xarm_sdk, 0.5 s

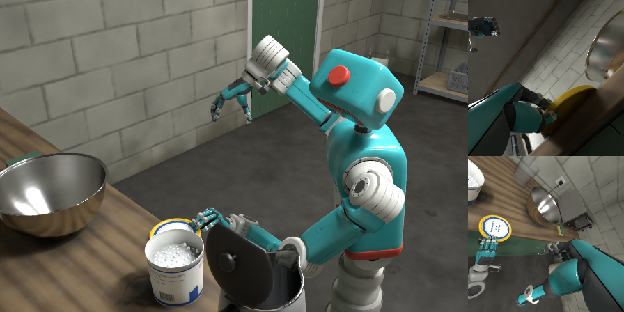R 337 -23 1145, 1 0 -100, 100 -4 1, 63, tips 10 -8 81, 14 69 82, 3 70 83, -8 70 80, -19 69 68. L 429 57 907, 79 61 -3, -2 -2 -100, 1, tips 10 -25 81, 14 -35 84, 3 -36 82, -8 -36 81, -18 -30 72. Camera 330 919 1585, 0 -87 -49, -100 0 -1
right.set_servo_cartesian([337.3, -22.6, 1145.4, 179.6, 0.0, 87.5])
right.set_gripper_position(850)
right.move_thumb(9.8, -7.6, 81.3)
right.move_index(13.9, 69.4, 82.1)
right.move_middle(2.6, 69.8, 82.7)
right.move_ring(-8.3, 70.1, 80.3)
right.move_little(-18.6, 68.6, 67.6)
left.set_servo_cartesian([429.3, 57.4, 907.4, -91.7, -0.1, -52.4])
left.set_gripper_position(7)
left.move_thumb(10.4, -25.3, 81.5)
left.move_index(13.6, -35.4, 83.5)
left.move_middle(3.3, -36.1, 82.4)
left.move_ring(-8.2, -35.9, 81.3)
left.move_little(-17.7, -30.1, 72.1)

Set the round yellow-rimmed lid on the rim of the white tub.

right.set_servo_cartesian([337.6, -22.6, 1145.2, 179.6, 0.1, 87.5])
left.set_servo_cartesian([430.1, 57.1, 951.2, -91.1, -0.1, -50.3])
left.set_gripper_position(0)
left.move_thumb(11.7, -44.1, 72.8)
left.move_index(12.7, -18.5, 75.6)
left.move_middle(3.5, -30.0, 79.0)
left.move_ring(-7.0, -29.1, 78.5)
left.move_little(-17.6, -30.0, 72.1)
